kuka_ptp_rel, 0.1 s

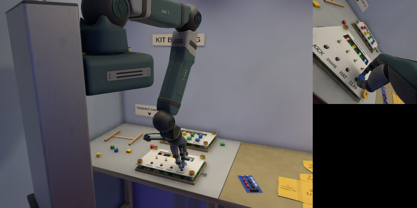R joints -13 85 121 -64 -18, 383 79 64, 8 -17 -98, 89 46 -1, 7, tips 15 31 124, 16 61 125, 7 45 63. Torso joints 932. Base. Camera -223 -601 550, 56 79 -26, 81 -58 -1

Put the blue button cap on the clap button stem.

PTP_REL {A1 -0.23, A2 0.24, A3 -0.42, A4 0.30, A5 -0.92}
GRIP(0.0)
